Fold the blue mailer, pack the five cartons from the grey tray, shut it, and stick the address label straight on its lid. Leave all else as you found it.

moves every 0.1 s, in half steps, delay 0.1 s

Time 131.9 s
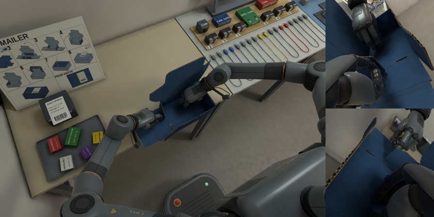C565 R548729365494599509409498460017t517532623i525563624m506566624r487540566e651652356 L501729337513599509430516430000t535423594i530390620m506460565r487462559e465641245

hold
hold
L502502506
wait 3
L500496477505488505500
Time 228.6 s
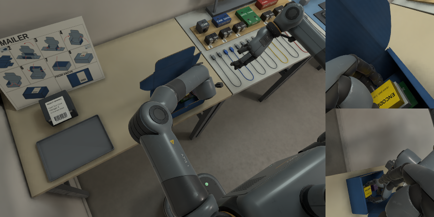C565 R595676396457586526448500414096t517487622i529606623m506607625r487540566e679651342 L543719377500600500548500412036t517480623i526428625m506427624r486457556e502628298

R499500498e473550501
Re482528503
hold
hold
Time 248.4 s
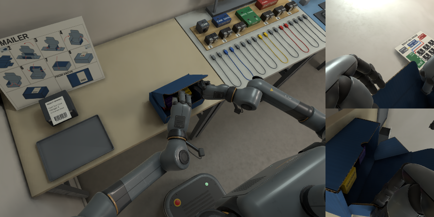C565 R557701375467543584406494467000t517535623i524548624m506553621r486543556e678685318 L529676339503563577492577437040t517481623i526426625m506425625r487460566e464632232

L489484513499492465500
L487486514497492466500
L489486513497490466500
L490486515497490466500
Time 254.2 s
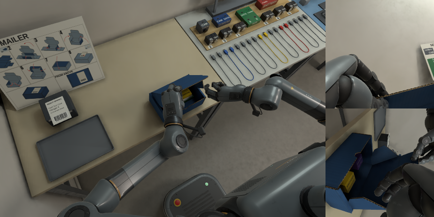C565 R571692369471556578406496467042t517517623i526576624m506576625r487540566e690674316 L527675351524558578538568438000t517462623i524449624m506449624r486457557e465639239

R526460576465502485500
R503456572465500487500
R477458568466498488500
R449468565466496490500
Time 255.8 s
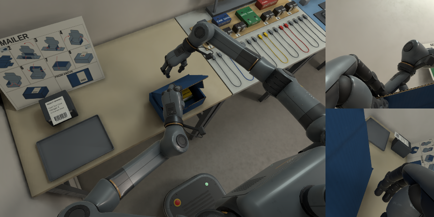C565 R525703389500600497408499462042t517517623i526576624m506576625r487540566e616661354 L527675351524558578538568438000t517462623i524449624m506449624r486457557e465639239

R470520489
hold
R502500501501502502500
hold
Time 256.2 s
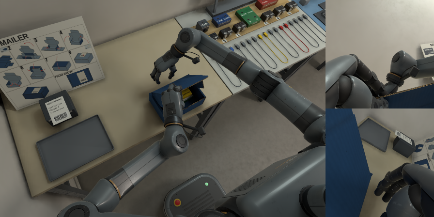C565 R517709385503600491407499463042t517517623i526576624m506576625r487540566e605660351 L527675351524558578538568438000t517462623i524449624m506449624r486457557e465639240

hold
R504506491
R507510480500498500500
R507510481
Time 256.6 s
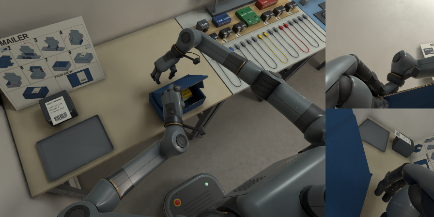C565 R517709385502600491407499464042t517517623i526576624m506576625r487540566e607661351 L527675351524558578538568437000t517462623i524449624m506449624r486457557e465639239

R503506489 L500502500502500501500
R501504498 L502508493512500507500
L505514488524500514500
R500502500 L507518486530500519500e506532513
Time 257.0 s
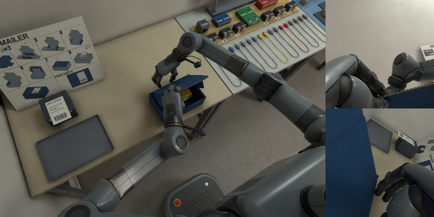C565 R518710382502600491407499463042t516517623i526576624m506576625r487540566e610663351 L527676351523555580536572440000t517462623i524449624m506449624r486457557e465641239

Rt501500501 L507520486532500520500
L506520490532500520500
L504522493532500518500i498520490m500515491
L502524493532500518500
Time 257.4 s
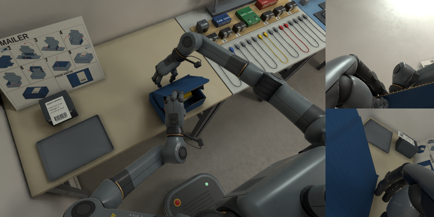C565 R518710382502600491407499463042t516518624i526576624m506576625r487540566e610663351 L529678348516538591524588459000t517461622i524448625m506450624r486457556e466648242

L503526495532500518500
L502526499530498519500e514532529
L501528502530498519500
L501534504525500516500
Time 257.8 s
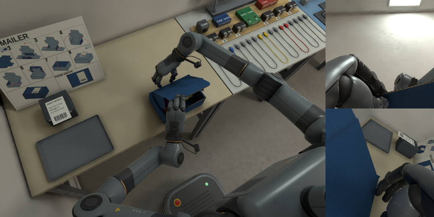C565 R518710382502600491407499463042t515517624i526576624m506576625r487540566e610663351 L530682346512517598512597481000t518461622i524446625m506450624r486457556e468655246

Rt503501500 L500540506516500512500t503472486i498523489
Ri500500501 L495542512
L490542517
R501512498498500499500t505501500 L488532518498498501500t503471485i498522490m500517490
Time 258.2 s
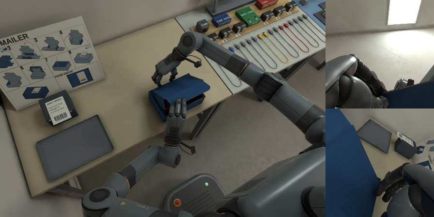C565 R518709382501600492407498463042t515518624i526576624m506576625r487540566e609663351 L531687345512504599504600495000t518459622i524445625m506449625r486457556e471661250

hold
hold
Rt506500500
R501516496
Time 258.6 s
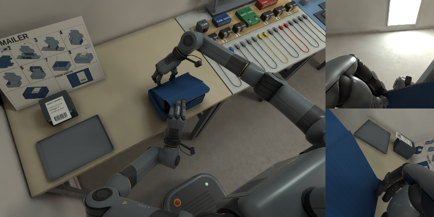C565 R518709382501600492407498464041t515518623i526576625m506576625r487540566e610663351 L531690344512504599504600496000t518458621i524445626m506448625r486457556e472663250

Rt507499500
R501514498 L490510517
R498502509497502497500t507499500 L496504509
R494492518t507499500i500500499 L500496500
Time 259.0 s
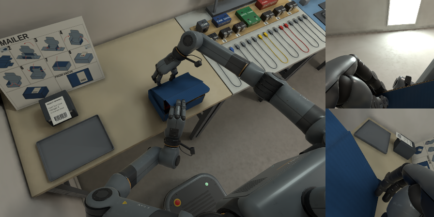C565 R518709383501600491407498464041t516518623i526576625m506576625r487540566e609663351 L531690344512504599504600495000t518459622i524445626m506448625r486457556e472663250

R492494523 L502484501
R493500519500502500500t498500500 L500476500501502502500
R495508505t495500500 L498472501
R499514498 L496472501500502500500
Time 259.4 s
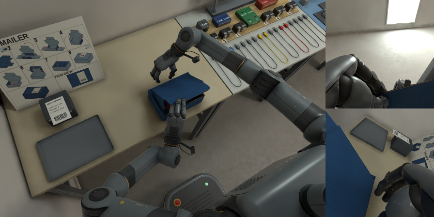C565 R516708387502599490406499465042t520517623i526576624m506576625r487540566e605660351 L531687345512505599503600494000t518459622i524445626m506449625r486457556e471661249

R503522495i500500501 L497478503500502500500
R503528497 L499486502
R503528497 L499492502
R501522496
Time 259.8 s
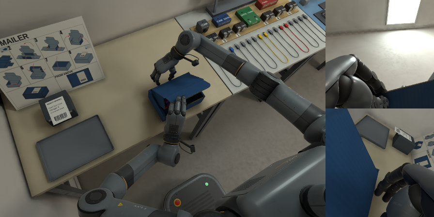C565 R517713386502599490406499465042t517517623i526576625m506576625r487540566e605661350 L530683345513506599503600494000t518459622i524445626m506450625r486457556e470658248

R501512498
hold
Rt500501501 Lm500515491
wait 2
L501506502
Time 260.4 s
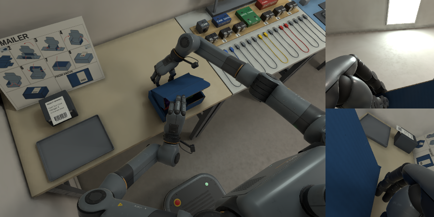C565 R517716386502599490406499465042t517518624i526576625m506576625r487540566e605662349 L530682345513506599503600494000t518459622i524444626m506450625r486457556e470658248

L499512502e503502512
L499514504
L498514507
Rt501499499 L499516504
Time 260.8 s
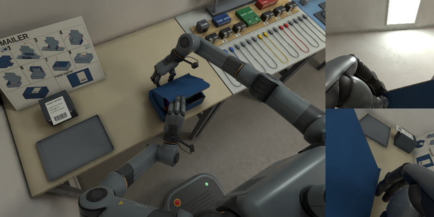C565 R517716386502600490406499465041t516518624i526576625m506576625r487540566e605662349 L530684346513505599503600494000t518459622i524445626m506449625r486457556e470658250

L495518505
Ri500500499 L494520510
L493522512
Rt503500500 L492524515
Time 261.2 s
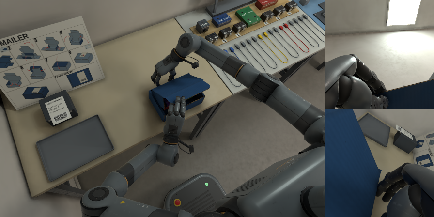C565 R517716386502600491406499465042t515518623i526576625m506576625r487540566e605662349 L530686346513504599503600495000t518458622i524444626m506449625r486457556e471660250

L490524517m500518489
L491526519
Rt504499501 L491526519
L490522517
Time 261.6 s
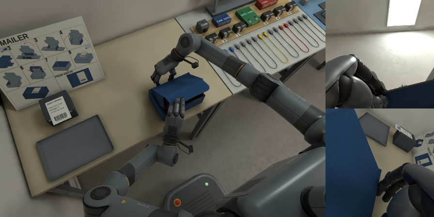C565 R517716386502600491406499466042t515518623i526576624m506576625r487540566e605662349 L530688346514504599503600496000t518458621i524445626m506447626r486457556e472661251

Rt504500501
Ri500500501 Lt505469484i499518492
Rt504500500
hold
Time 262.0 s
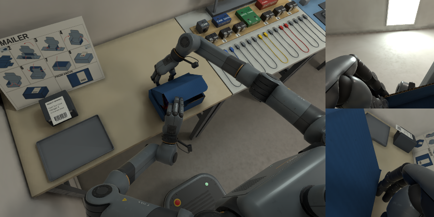C565 R517716386502600491406499466042t516517624i526576625m506576625r487540566e605662349 L529690347513504599503600496000t516461622i524448625m506446626r486457556e472662252

Rt505500500 L494510508498502499500
Ri500501500 L492512510498504499500
L491514513
L490516517t506468482i499516492
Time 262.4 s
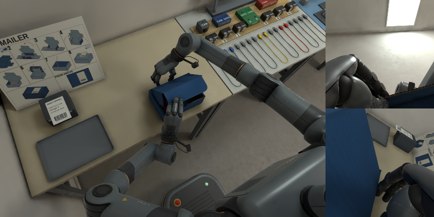C565 R517716386502600491406499465042t516517624i526576625m506576625r487540566e605662349 L529691348515503599503600496000t516461623i524448625m506445626r486457556e472662252

L490518517
Ri500501499 L490520517
hold
L493516512t506469484i499518491
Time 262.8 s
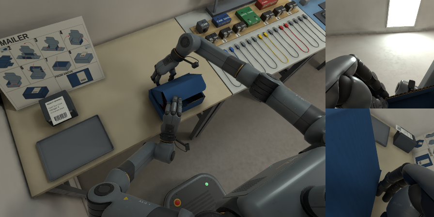C565 R517716386502600491406499466042t517517624i526576625m506576625r487540566e605662349 L528692349515502599502600498000t515462622i524449624m506443626r486457556e473663253

hold
hold
L492514510491502498500t506471486i499516492m500522489
R498498494 L490516511491504498500t505477490i499513494m500519491
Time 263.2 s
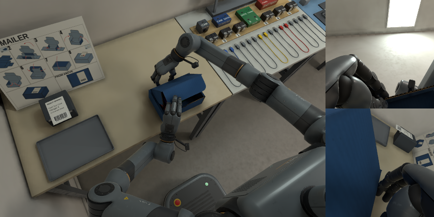C565 R517716386502600491406499466042t517518624i526576624m506576625r487540566e605662349 L528692349515502599502600498000t515462623i524449624m506443626r486457556e473663253

R499492496498502501500i500500501 L490518511t504481492i499511495m500517492
R499482498498506501500 L491522513t504484494i499509496m500516493
R500474494t504501500 L492522515t504486495i499508497m500515494
R503472489 L494520516t504487496i499507497
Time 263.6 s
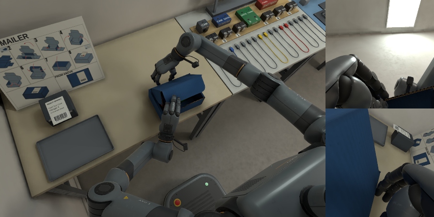C565 R517713386502600491405499468042t517517624i526576625m506576625r487540566e607663350 L527693350516502599502600498002t514463623i524449624m506441627r486457556e473663254

R507470480 L494522516t504487496m500515494
R507466471500498500500 L493522519489500497500t504488496i500506498m500516494
R509470473i500500499e534514503 L491522519486500495500
R507472471500500500500 L491522521486500495500t504488496i500505498m500516494
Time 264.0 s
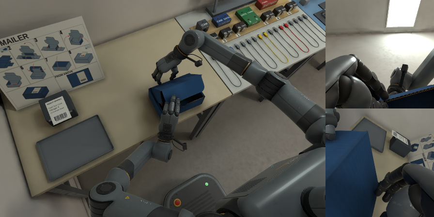C565 R518705382501600493405498468041t517518623i526576625m506576625r487540566e612663352 L527695351516502599503600497005t514465623i524450624m506439627r486457556e474664254

R507476471t503499501 L497522528486500495500
R507478473498498501500 L503524534486500495500
R507482473498498501500 L508520539
R508484475t506500500 L509516541t504487497
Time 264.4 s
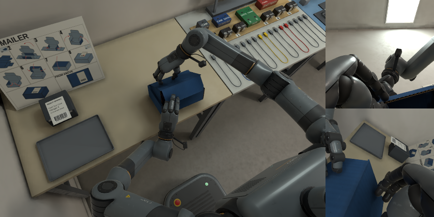C565 R519698377499600494405497468042t514517624i526575624m506576625r487540566e617664353 L527698354517506598504600494004t514467623i524452623m506441626r486457556e475665255

R506486478498500499500t507501500 L511510541m500512496
R504486478i500501501 L510506537m500510496
R504484482500500500500i500500501 L508502529496498499500m500505498
R502484485t501501500 L506500521
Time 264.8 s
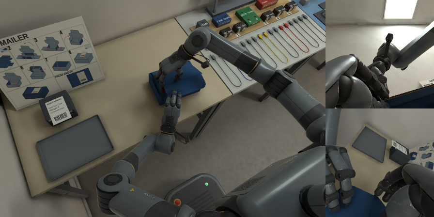C565 R521694373500600494405498468043t520517624i526576625m506576625r487540566e621664354 L530700361517508598505599491000t515465624i524451624m506448625r486457556e478668260

R504488491t497500500 L500500516
R503492495500500500500t496500500 L497500511
L498500507
hold
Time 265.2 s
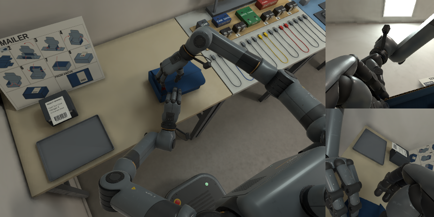C565 R521692371499600495405498468042t518517624i526576625m506576625r487540566e622663354 L529699364516509598505599490000t515465624i524451624m506447625r486457556e479668262

hold
hold
hold
Lt501489496i500505498m500504498
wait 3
R494498516495498497500 L501502487t502485495i499507497m500506497e498494499
R487498535491496496500 L503502474500498500500t502484495m500507497
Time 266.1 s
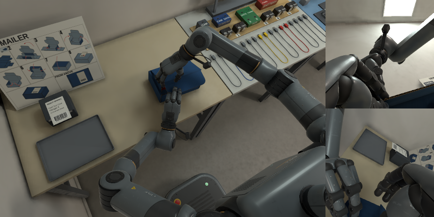C565 R521692371499600495405498468042t517517624i526576625m506576625r487540566e622663354 L529699364516509598505599490000t515465623i524451624m506447625r486457556e479668262

R483502544 L507500457500496500500
R483508546 L510500444500494500500
R485516543 L515498434500494500500
R488528539502500499500 L516500429500494500500
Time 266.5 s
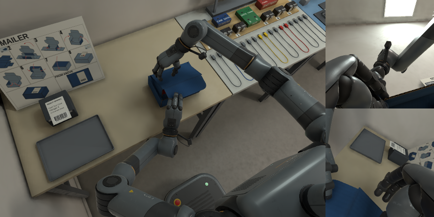C565 R518692380501599490406498466042t517517624i526576625m506576625r487540566e613659354 L531700356513510599505599490000t514465623i524451624m506447625r486457556e477668257

R490542532 L513500434500494500500
R492554523 L512500443502494499500
R497562511 L508500459
R501562504 L506500476500498500500e497498495
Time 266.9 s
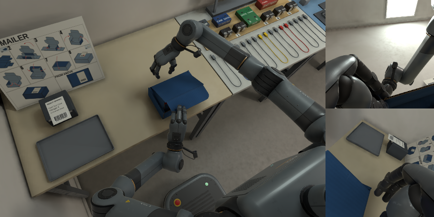C565 R516701387502599490406498466042t517517624i526576625m506576625r487540566e605657352 L534700342508509599506599490000t514464623i524451624m506448625r486457556e475669249

R504560501 L503500489
R502556499
R500532500
R499510498
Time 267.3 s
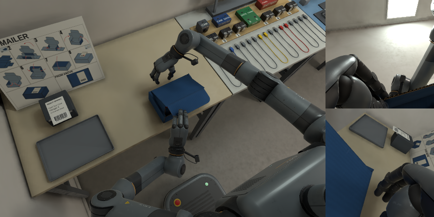C565 R516714388502599490406498466042t517517624i526576625m506576625r487540566e603661349 L534700339507509599506599490000t514464623i524451624m506448625r486457556e475669249

hold
hold
hold
hold
